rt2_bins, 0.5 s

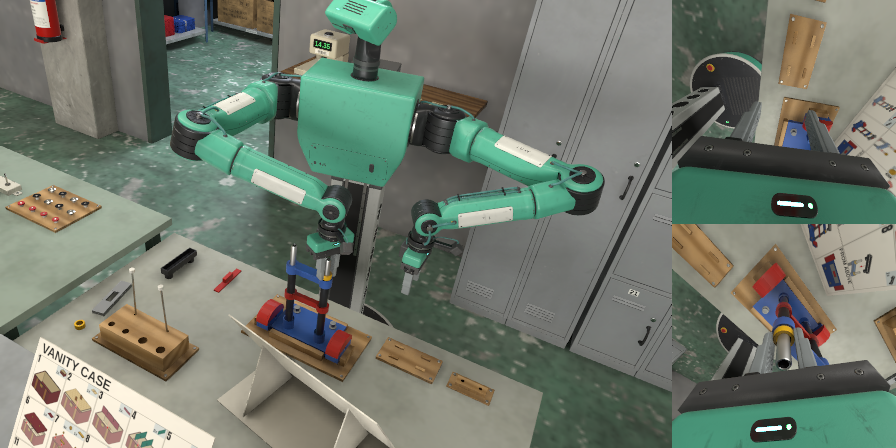R 475 47 275, 0 0 -100, 74 -68 0, 27. L 387 259 240, 0 -1 -100, 98 -21 0, 60. Base. Camera 1537 269 1141, -82 -16 -55, -26 96 10

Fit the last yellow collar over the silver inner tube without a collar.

0 128 128 131 128 128 128 163 128 128 128 128 128 128 116 128 128 128
